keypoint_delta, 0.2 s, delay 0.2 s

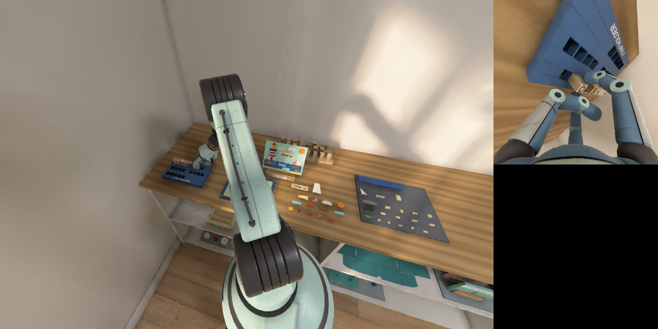R -246 679 657, -56 83 0, -82 -56 12, 35, tips 0 28 102, 21 12 147, -21 12 147. Base. Head -73 46. Camera 728, 0 72 70, 100 0 0

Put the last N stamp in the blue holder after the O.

R500488500504503499496498501t500500499i500500500m500501499 E500500
